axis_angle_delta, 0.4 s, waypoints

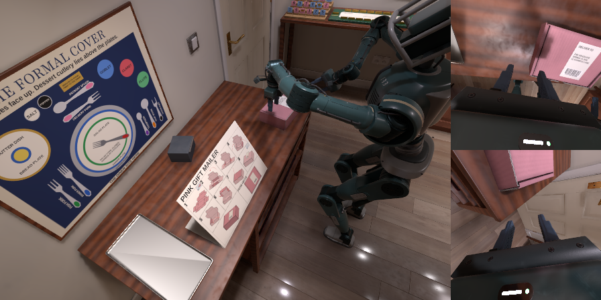R 437 -177 101, 75 -1 -66, 66 0 75, 50. L 526 149 173, 0 0 -100, 0 -100 0, 50. Base. Camera 78 1002 978, 45 -47 -76, -80 -59 -11

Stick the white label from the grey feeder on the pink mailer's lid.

done
